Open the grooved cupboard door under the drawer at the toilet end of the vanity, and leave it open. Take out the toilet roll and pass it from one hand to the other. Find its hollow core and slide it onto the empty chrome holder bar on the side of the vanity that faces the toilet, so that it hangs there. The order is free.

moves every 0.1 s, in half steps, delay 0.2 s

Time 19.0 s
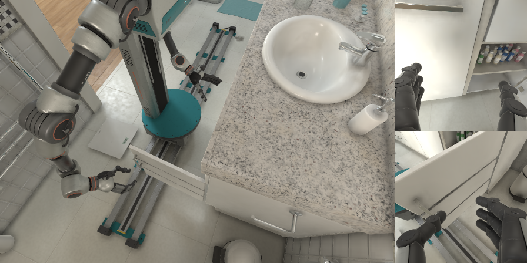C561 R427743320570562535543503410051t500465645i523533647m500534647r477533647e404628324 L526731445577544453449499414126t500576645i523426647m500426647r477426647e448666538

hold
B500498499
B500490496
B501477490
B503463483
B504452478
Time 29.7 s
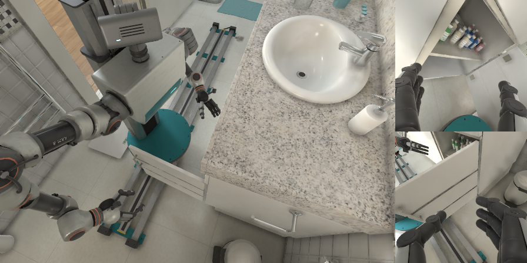C561 R442727290562564546552511415051t500465645i523533647m500534647r477533647e396608284 L525759420536539415438442447126t500576645i523426647m500426647r477426647e455715534

B500500456
B500500448
B500500441
B500500434
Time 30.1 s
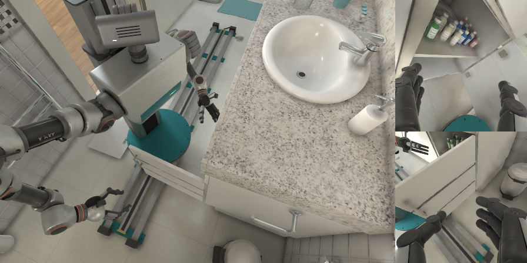C561 R428728291567564538542511410051t500465645i523533647m500534647r477533647e383608289 L524759410526539412433442455126t500576645i523426647m500426647r477426647e467715532

B500500429
B500500425
B500500422
B500500420
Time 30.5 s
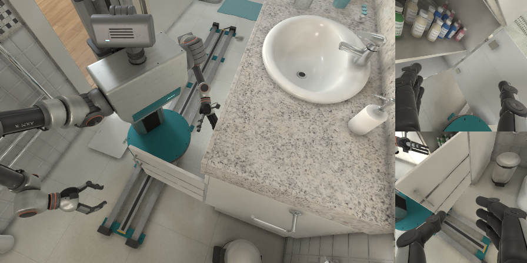C561 R402728296573564524522511403051t500465645i523533647m500534647r477533647e359608303 L521759393508539408425442469126t500576645i523426647m500426647r477426647e489715525

B500500420
B500500422
B500500425
B500500429
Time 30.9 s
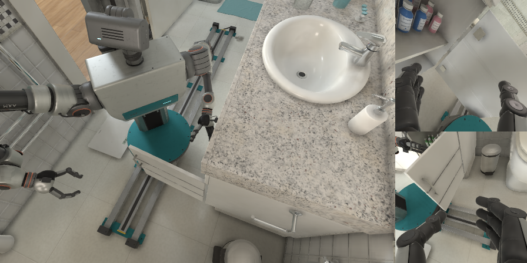C561 R374728309577564505498510401051t500465645i523533647m500534647r477533647e334608325 L513759375485539409420442488126t500576645i523426647m500426647r477426647e513715510

B500500433
B500500440
B500500447
B500500456
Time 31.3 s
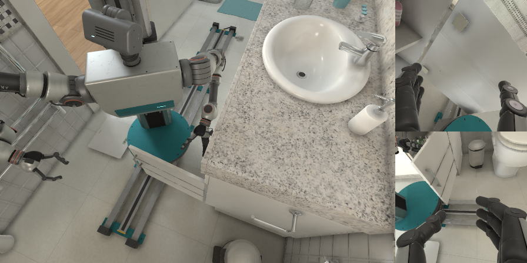C561 R352728325576564489477510403051t500465645i523533647m500534647r477533647e317608351 L503759360466539414419442506126t500576645i523426647m500426647r477426647e531715492

B500500465
B500500474
B500500484
hold
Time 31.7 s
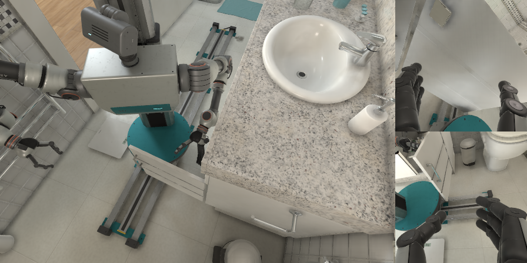C561 R342728337574564480465510407051t500465645i523533647m500534647r477533647e309608369 L495759353456539419420442516126t500576645i523426647m500426647r477426647e541715479

hold
B500500500
R500504500 L500504500
R500514500e500514500 L500514500e500514500
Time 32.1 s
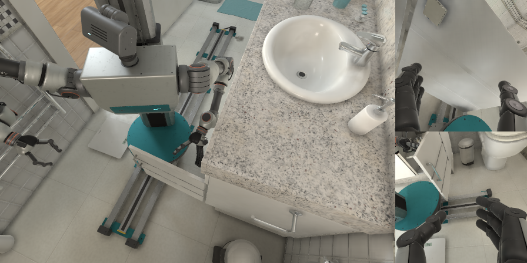C561 R340728339574564478464511407051t500465645i523533647m500534647r477533647e307608372 L494759352454539420421442517126t500576645i523426647m500426647r477426647e543715476

R500528500e501528501 L500528500e503528500
R500538500e500540500 L500540500e500540500
R500548500e494548500 L500548500e493544502
R500552500e493552499 L500552500e490546502
